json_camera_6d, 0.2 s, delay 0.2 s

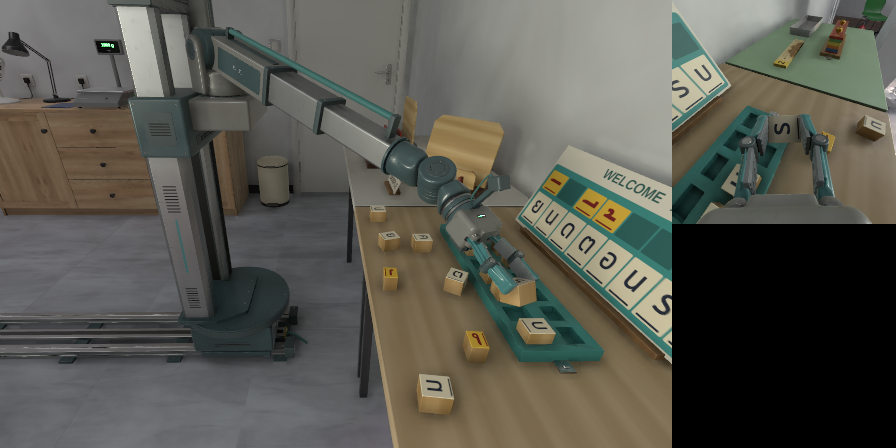R 278 85 536, 38 74 -56, -89 13 -44, 39. Base. Camera 421, 1 -89 -46
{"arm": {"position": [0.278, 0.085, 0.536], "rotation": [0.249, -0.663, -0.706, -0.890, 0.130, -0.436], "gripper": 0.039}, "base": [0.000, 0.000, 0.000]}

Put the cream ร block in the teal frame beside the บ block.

{"arm": {"position": [0.296, 0.087, 0.548], "rotation": [0.129, -0.462, -0.877, -0.980, 0.075, -0.183], "gripper": 0.000}, "base": [0.000, 0.000, 0.000]}
